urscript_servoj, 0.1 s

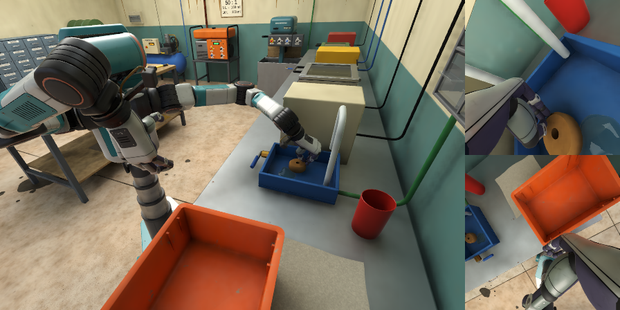R joints 115 1 -79 48 -57 106 -97, 497 124 345, -74 46 -49, 50 -10 -86, 93, tips 15 -7 122, 21 101 120, 4 102 123, -12 103 120, -28 100 100. L joints -48 80 51 99 47 -74 52, 395 656 52, -16 14 -98, -66 -75 0, 0, tips 6 -30 116, 21 -45 118, 4 -46 122, -12 -48 120, -28 -50 106. Torso joints 345. Camera 958 120 596, -78 29 -56, 37 93 -4
servoj([1.9986, 0.0142, -1.3783, 0.8341, -0.9891, 1.8554, -1.6879]) # right
rq_move(0) # right
set_thumb([0.015, -0.007, 0.122]) # right
set_index([0.021, 0.101, 0.120]) # right
set_middle([0.004, 0.102, 0.123]) # right
set_ring([-0.012, 0.103, 0.120]) # right
set_little([-0.028, 0.100, 0.100]) # right
servoj([-0.8316, 1.3933, 0.8889, 1.7321, 0.8249, -1.2960, 0.9007]) # left
rq_move(255) # left
set_thumb([0.006, -0.030, 0.116]) # left
set_index([0.021, -0.045, 0.118]) # left
set_middle([0.004, -0.046, 0.122]) # left
set_ring([-0.012, -0.048, 0.120]) # left
set_little([-0.028, -0.050, 0.106]) # left
set_torso([0.345])

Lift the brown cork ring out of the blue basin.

servoj([1.9997, 0.0169, -1.3772, 0.8382, -0.9881, 1.8554, -1.6860]) # right
set_little([-0.028, 0.099, 0.099]) # right
servoj([-0.8109, 1.3621, 0.9190, 1.7681, 0.8160, -1.3397, 0.8818]) # left
rq_move(205) # left
set_thumb([0.014, -0.017, 0.122]) # left
set_index([0.022, -0.057, 0.122]) # left
set_middle([0.003, -0.058, 0.126]) # left
set_ring([-0.014, -0.059, 0.123]) # left
set_little([-0.032, -0.061, 0.108]) # left
